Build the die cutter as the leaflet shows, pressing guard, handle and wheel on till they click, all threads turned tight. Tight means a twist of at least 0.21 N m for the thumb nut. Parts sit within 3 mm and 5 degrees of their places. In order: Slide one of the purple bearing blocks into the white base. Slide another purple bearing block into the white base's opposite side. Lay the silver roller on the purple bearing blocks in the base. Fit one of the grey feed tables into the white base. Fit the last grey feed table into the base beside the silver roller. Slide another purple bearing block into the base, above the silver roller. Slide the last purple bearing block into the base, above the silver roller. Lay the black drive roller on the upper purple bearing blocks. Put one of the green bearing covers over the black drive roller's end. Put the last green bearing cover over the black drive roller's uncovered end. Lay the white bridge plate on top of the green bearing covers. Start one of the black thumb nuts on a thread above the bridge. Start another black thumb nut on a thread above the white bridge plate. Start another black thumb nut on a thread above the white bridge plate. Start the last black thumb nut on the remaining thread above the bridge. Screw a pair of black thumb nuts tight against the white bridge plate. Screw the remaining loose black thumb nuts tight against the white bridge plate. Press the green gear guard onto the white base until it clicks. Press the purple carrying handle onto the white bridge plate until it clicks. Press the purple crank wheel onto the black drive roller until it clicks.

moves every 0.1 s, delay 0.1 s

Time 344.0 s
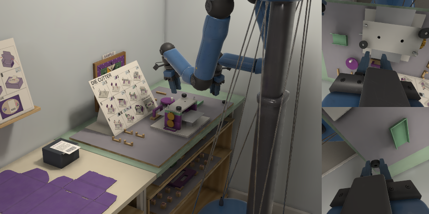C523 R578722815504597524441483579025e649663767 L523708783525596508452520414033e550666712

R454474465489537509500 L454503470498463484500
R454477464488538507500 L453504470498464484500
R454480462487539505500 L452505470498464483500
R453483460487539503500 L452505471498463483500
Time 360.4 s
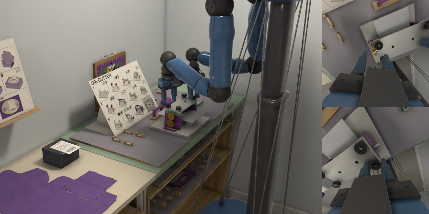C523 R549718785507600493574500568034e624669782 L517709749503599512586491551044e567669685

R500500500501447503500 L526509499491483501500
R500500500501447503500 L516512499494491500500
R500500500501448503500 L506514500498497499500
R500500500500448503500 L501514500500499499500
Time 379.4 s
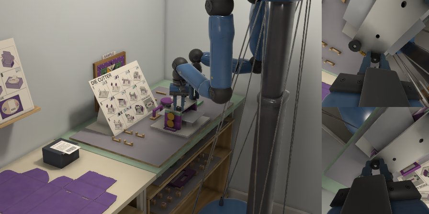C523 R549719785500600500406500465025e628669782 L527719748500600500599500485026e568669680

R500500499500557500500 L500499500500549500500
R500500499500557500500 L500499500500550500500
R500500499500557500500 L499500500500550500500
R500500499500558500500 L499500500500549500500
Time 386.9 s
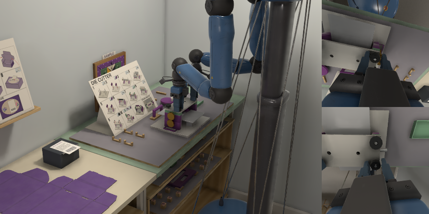C523 R549719785500600500524500597034e629669782 L527719748500600500461500408034e568669680

R500500500500443500500 L500499500500446500500
R500500500500443500500 L500500500500446500500
R500500500500442500500 L500500500500446500500
R500499500500442500500 L500500500500446500500
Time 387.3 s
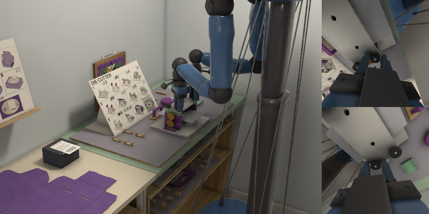C523 R549719785500600500441500580034e629669782 L527719748500600500542500409034e568669680

R500499500501443500500 L500500500500446500500
R500500500501443500500 L500500500500447500500
R500500500500442500500 L500500500500447500500
R500500500500442500500 L500500500500448500500
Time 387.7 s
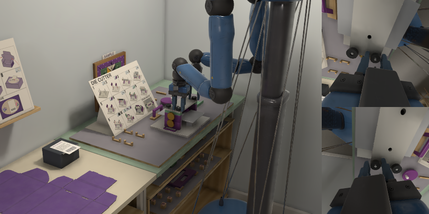C523 R549719785500600500400500505034e629669782 L527719748500600500595500468034e568669680

R500500500500443500500 L500499500500461500500
R500500500500443500500 L500499500500477500466
R500499500500443500500 L500500500500489500500
R500499500500445500500 L500500500500496500500
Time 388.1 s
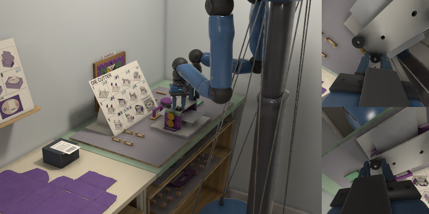C523 R549719785500600500432500427034e629669782 L527719748499600500598501518034e568669680

R500500500500459500500
R500500500500475500466
R500500499500488500500
R500500499500496500500 L500500500500500500500
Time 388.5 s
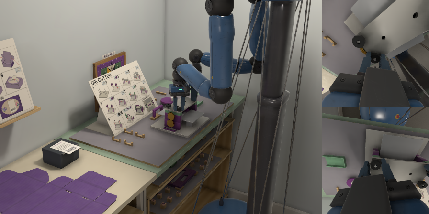C523 R549719785500600500480500402034e628669782 L527719748500600500598500520026e568669680

R500500500
hold
hold
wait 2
R500500500500524500500 L500500500500517500500
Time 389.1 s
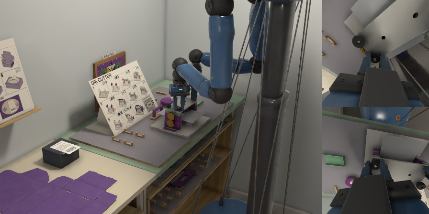C523 R549719785500600500481500402026e628669782 L527719748500600500598500520026e568669680

R500500500500549500500 L500500500500535500500
R500500500500557500500 L500500500500541500500
R500500500500557500500 L500500500500541500500
R500500499500558500500 L500500500500541500500
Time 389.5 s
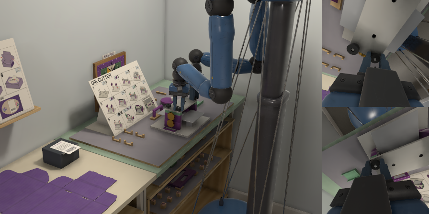C523 R549719785500600500423500436026e628669782 L527719748500600500596500471026e568669680

R500500499500558500500 L500500500500541500500
R500500499500557500500 L500500500500541500500
R500500499500557500500 L500500500500541500500
R500500499500558500500 L500500500500541500500
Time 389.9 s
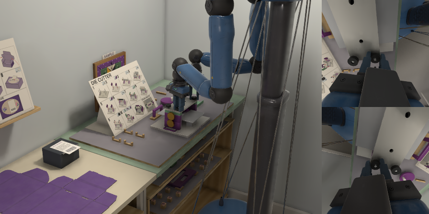C523 R549719785500600500402500519026e628669782 L527719748500600500560500420026e568669680

R500500499500558500500 L500500500500541500500
R500500499500557500500 L500500500500541500500
R500500500500557500500 L500500500500541500500
R500500500501558500500 L500500500500541500500
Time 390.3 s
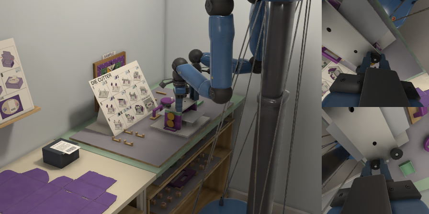C523 R549719785500600500452501588026e628669782 L527719748500600500502500400026e568669680

R499500500501558500500 L500500500500541500500
R499500500501557500500 L500500500500541500500
R499500500501555501500 L500500500500539500500
R499500500501541501500 L500500500500529500500
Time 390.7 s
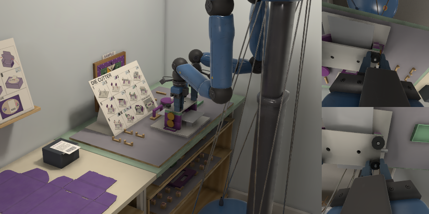C523 R549719785500600500536500593026e628669782 L527719748500600500443500418026e568669680

R500500500500525500510 L500500500500517500510
R500500500500512500508 L500500500500508500508
R500500500501504500500 L500500500500503500500
hold
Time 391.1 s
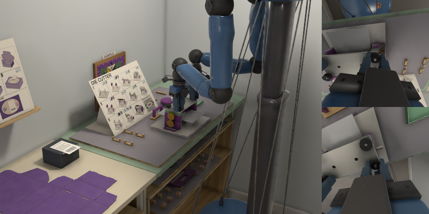C523 R549719785500600500565500576026e628669782 L527719748500600500426500433032e568669680

hold
R500500500500500500500
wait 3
R500499500500476500500 L500500500500477500500
R500499500500451500500 L500500500500454500500
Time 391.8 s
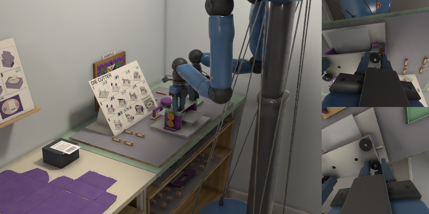C523 R549719785500600500565500576034e628669782 L527720748500600500425500433034e568669680

R500500500500443500500 L500500500500447500500
R500500500500443500500 L500499500500447500500
R500500500500443500500 L500499500500446500500
R500500500500442500500 L500500500500446500500
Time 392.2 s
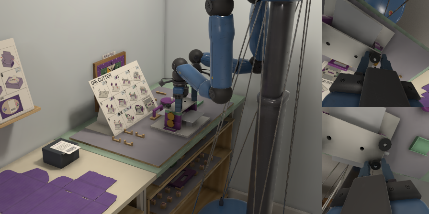C523 R549719785500600500491500600034e629669782 L527719748500600500491500400034e568669680

R500500500500442500500 L500500500499446500500
R500500500500443500500 L500500500499446500500
R500500500500443500500 L500500500500446500500
R500500500500443500500 L500500500500446500500
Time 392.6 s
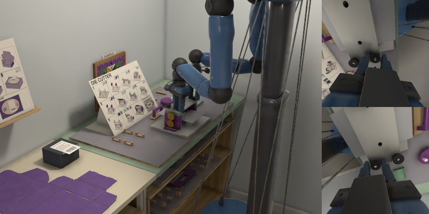C523 R549719785500600500418500557034e629669782 L527720748500600500567500426034e568669680

R500499500500443500500 L500499500500446500500
R500499500500442500500 L500499500500449500500
R500500500500442500500 L500500500500462500500
R500500500500443500500 L500500500500477500466
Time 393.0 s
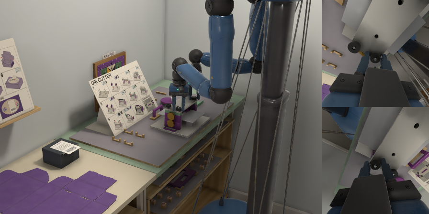C523 R549719785500600500404500473034e628669782 L527719748500600500600500497034e568669680

R500500499500443500500 L500500500500488500500
R500500499500445500500
R500500500500459500500
R500499500500475500466
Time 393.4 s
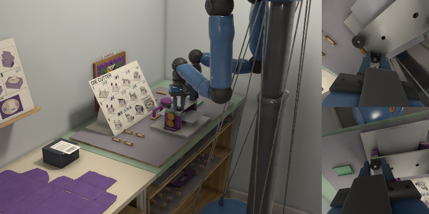C523 R549719785500600500458500409034e628669782 L527719748500600500598500520027e568669680

R500499500500488500500
R500500500500496500500
hold
hold
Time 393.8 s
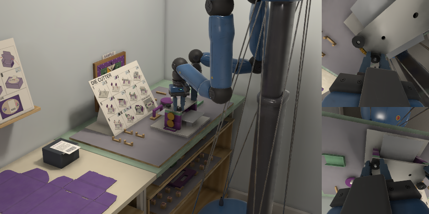C523 R549719785500600500481500402025e628669782 L527719748500600500598500520026e568669680

hold
hold
R500500500500524500500 L500500500500517500500
R500500500500549501500 L500500500500534500500
R500500500500557501500 L500500500500540500500
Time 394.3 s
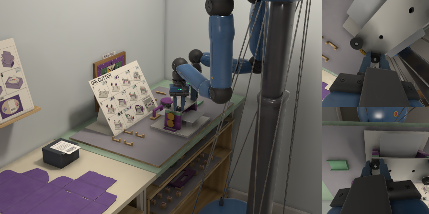C523 R549719785500600500457500410025e628669782 L527720748500600500600500502026e568669680

R500500500500557500500 L500500500500541500500
R500500500500557500500 L500500500500541500500
R500500500500557500500 L500500500500540500500
R500500500500557500500 L500500500500540500500
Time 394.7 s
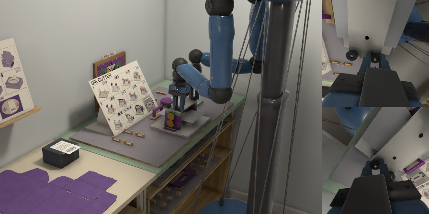C523 R549719785500600500403500475025e628669782 L527720748500600500582500443026e568669680

R500500500500557500500 L500500500500541500500
R500500500501557500500 L499500500500541500500
R500500500501558500500 L499500500500540500500
R500500500500558500500 L499500500500540500500
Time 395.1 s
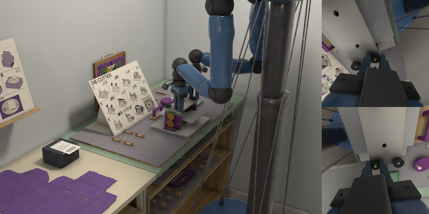C523 R549719785500600500419500558025e628669782 L527720748500600500534500406026e568669680

R500500500500556500500 L499500500500540500500
R500500500500548500500 L500500500500535500500
R500500500500539500500 L500500500500529500500
R500500500500532500500 L500500500500523500500
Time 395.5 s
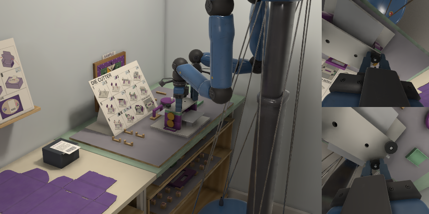C523 R549719785500600500482500598025e629669782 L527720748500600500481500402026e568669680

R500500500500526500500 L499500500500518500500
R500500500500517500500 L500500500500513500500
R500500500500509500500 L500500500500507500500
R500500500500506500500 L500500500500505500500
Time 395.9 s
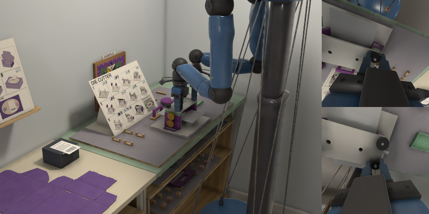C523 R549719785500600500511500599025e629669782 L527720748500600500460500408027e568669680

R500500500500507500500 L500500500500504500500
R500500500500507500500 L500500500500504500500
R500500500500506500500 L500500500500504500500
hold
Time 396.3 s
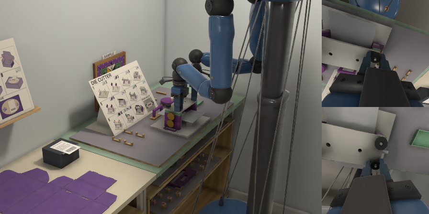C523 R549719785500600500517500599025e629669782 L527720748500600500457500410027e568669680

hold
R500500500500503500513 L500500500500502500511
hold
hold
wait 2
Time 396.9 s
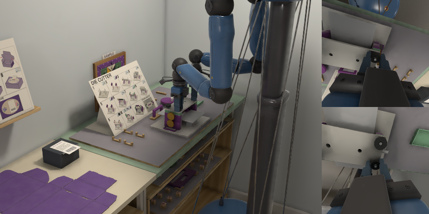C523 R549719785500600500518500598027e629669782 L527720748500600500455500411031e568669680

hold
R500500500500501500500
hold
hold
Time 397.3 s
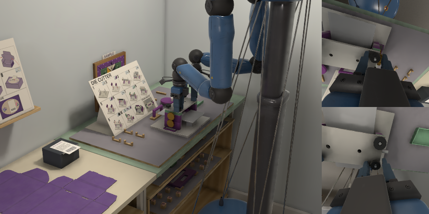C523 R549719785500600500520500598038e629669782 L527720748500600500454500411037e568669680

R500493500500483500507 L500493500500478500507
R500486500500466500500 L500486500500457500500
R500485500500461500500 L500485500500450500500
R499487500500461500500 L500487500500450500500
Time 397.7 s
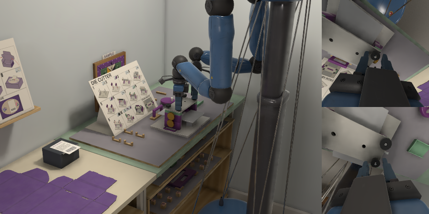C523 R549715785500600500488500599045e628669782 L527716748500600500495500400037e568669680

R495492502500461500500 L497492502500450500500
R490497505500460500500 L492497505500450500500
R488499507500460500500 L490499506500449499500
R488499508501461500500 L490499506500449500500
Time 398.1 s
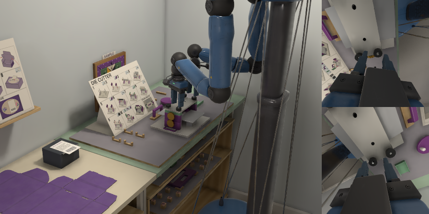C523 R546713786500600500433500574045e625669782 L525713750500600500566500425044e567669682

R488499507501461500500 L490499505500450500500
R489499506500460500500 L491499505500450500500
R489499507500460500500 L491499506500450500500
R489499507500461500500 L491499506500450500500
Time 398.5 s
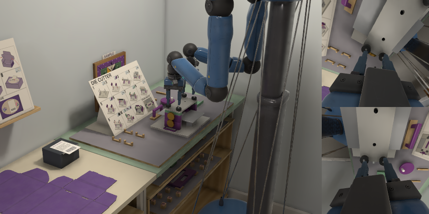C523 R541712789500600500403500523045e620670782 L521713752500600500600500492044e564669687

R488499507500461500500 L490499506500449500500
R489500506500460500500 L490499505500450500500
R493505504500460500500 L490499505500450500500
R498511501500460500500 L491500505500450500500
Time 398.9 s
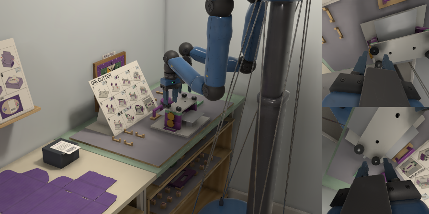C523 R536712792500600500407500463045e614669783 L516712755500600500577500564044e562670690

R501512500500461500500 L495505503500449500500
R501511500500463501460 L499510501500449500500
R501508500500477501460 L501512500500450501500
R501504500500493500460 L501511500500454501460
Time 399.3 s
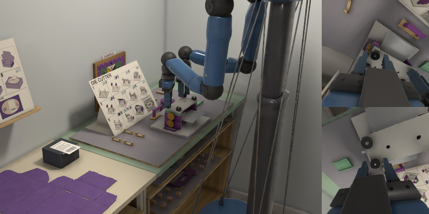C523 R536718792500600500441500420045e614669783 L514715756500600500510500599044e560669692

R500501500 L500508500501471500460
L500505500500490500460
R500500500500500500471
L500500500500500500465
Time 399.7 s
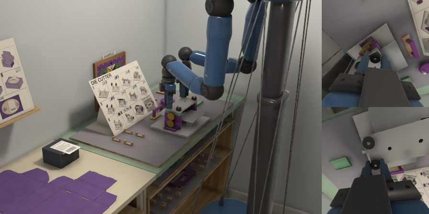C523 R536718792500600500442500418026e615669783 L514719756500600500475500597028e561670692

hold
hold
hold
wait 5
R500500500500520500500 L499499500501525500500
